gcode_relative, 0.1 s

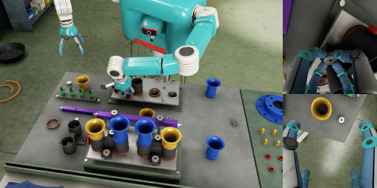R 450 -248 220, 1 0 -100, 2 -100 0, 126, tips 0 -73 123, 72 0 123, 0 72 123, -72 0 123. L 438 90 87, -32 -5 -95, 16 -99 -1, 19, tips 0 17 122, 16 0 122, 0 -15 122, -15 0 120. Base. Camera 1107 670 916, -58 -43 -69, -59 80 0

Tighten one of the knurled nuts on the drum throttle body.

T2 G91 G1 X-0.7 Y-0.5 Z-0.1 A0.0 B-0.1 C-0.1 S3.9
T2 M100 (thumb) 0.0 -1.1 -2.0
T2 M100 (index) -1.1 0.0 -2.0
T2 M100 (middle) 0.0 1.2 -2.1
T2 M100 (ring) 1.9 0.0 -2.0
